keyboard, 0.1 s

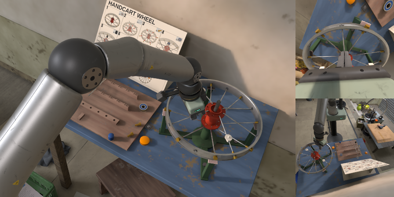R 215 756 603, 27 96 8, -28 0 96, 1. Camera 916, 6 75 66, 100 -9 0

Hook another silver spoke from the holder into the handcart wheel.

> z13
